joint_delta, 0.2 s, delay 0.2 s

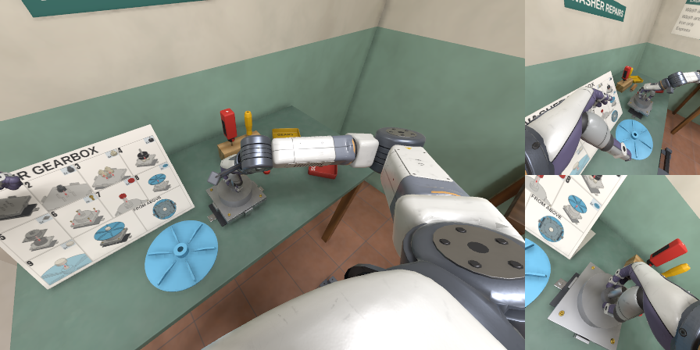R joints 64 50 -77 121 40 -74 63, 515 -144 107, 0 1 -100, 98 18 0, 25, tips 15 26 124, 24 66 126, 6 67 124, -10 42 56, -22 42 51. L joints 48 71 -28 99 127 -73 7, 479 279 328, -32 -66 -68, -87 49 -7, 96, tips 15 12 123, 21 -106 124, 4 -106 125, -13 -107 122, -28 -104 102. Torso joints 689. Base. Head -28 48. Camera 120 -37 599, 59 -31 -74, -47 -88 0

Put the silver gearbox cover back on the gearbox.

R506501486498497508506485t502523493i498487496m501491496r500499500l500500500 Lt500500500 B500500500 E501500
